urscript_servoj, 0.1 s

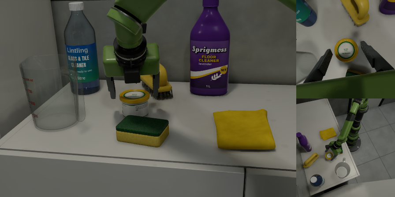R joints -45 59 65 -44 36 -132, 506 412 58, 55 13 -83, 24 -97 1, 86. Camera -235 214 348, 91 20 -37, 20 -98 -4
servoj([-0.7914, 1.0212, 1.1344, -0.7750, 0.6338, -2.2963])
rq_move(44)

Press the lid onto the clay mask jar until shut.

servoj([-0.7898, 1.0109, 1.1366, -0.7687, 0.6405, -2.3088])
rq_move(35)
